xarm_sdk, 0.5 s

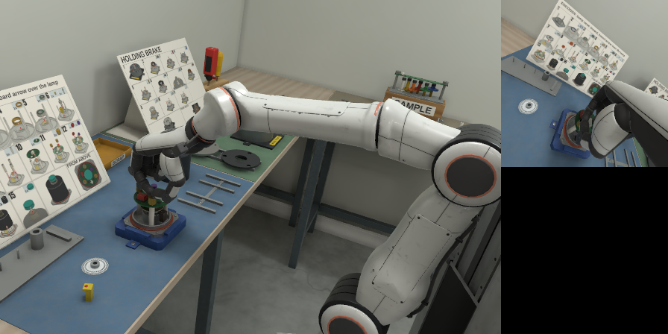R 480 -231 961, 6 -4 -100, 84 -54 7, 0, tips 25 55 152, 27 73 154, 9 62 95, -14 59 84, -30 58 77. Base. Camera 355 604 1489, -8 -89 -45, -99 2 14
arm.set_servo_cartesian([480.2, -230.5, 961.1, 175.8, 0.0, 57.4])
arm.set_gripper_position(0)
arm.move_thumb(25.0, 55.1, 152.2)
arm.move_index(27.1, 73.3, 153.7)
arm.move_middle(9.1, 62.3, 94.8)
arm.move_ring(-14.1, 59.0, 84.5)
arm.move_little(-30.3, 57.6, 76.5)
base.move(0.0, 0.0, 0.0)

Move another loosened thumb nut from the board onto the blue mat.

arm.set_servo_cartesian([478.4, -232.9, 976.6, 175.8, 0.0, 57.4])
arm.move_thumb(24.3, 56.3, 154.3)
arm.move_index(26.1, 73.3, 156.7)
arm.move_middle(9.1, 62.3, 105.8)
arm.move_ring(-14.2, 56.9, 93.5)
arm.move_little(-30.3, 55.6, 84.5)
base.move(-0.1, -0.1, 0.0)
